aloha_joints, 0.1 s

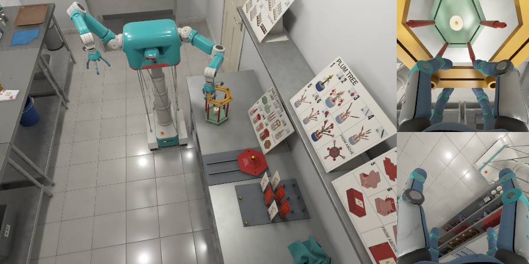R joints 12 144 0 118 -36 78 109, 291 -385 1284, 0 0 -100, 0 100 0, 126, tips 0 -73 123, 72 0 123, 0 72 123, -72 0 123. L joints 71 56 -52 73 -97 100 73, 552 351 1117, 1 -1 -100, 72 69 0, 46, tips 0 29 122, 30 0 122, 0 -30 122, -31 0 122. Torso joints 560. Base. Camera 1806 44 2451, -58 11 -81, 18 98 0
[1.242, 0.975, -0.913, 1.273, -1.691, 1.749, 1.280, 0.36, 0.000, 0.029, 0.122, 0.030, 0.000, 0.122, 0.000, -0.030, 0.122, -0.031, 0.000, 0.122, 0.206, 2.519, -0.005, 2.055, -0.620, 1.363, 1.906, 1.00, 0.000, -0.073, 0.123, 0.072, 0.000, 0.123, 0.000, 0.072, 0.123, -0.072, 0.000, 0.123, 0.560, 0.000, 0.000, 0.000]

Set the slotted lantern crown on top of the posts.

[1.246, 0.970, -0.916, 1.263, -1.694, 1.750, 1.276, 0.25, 0.000, 0.003, 0.109, -0.006, 0.000, 0.102, 0.000, 0.008, 0.101, 0.007, 0.000, 0.102, 0.195, 2.520, 0.000, 2.050, -0.619, 1.362, 1.904, 1.00, 0.000, -0.073, 0.123, 0.072, 0.000, 0.123, 0.000, 0.072, 0.123, -0.072, 0.000, 0.123, 0.560, -0.018, 0.000, 0.000]
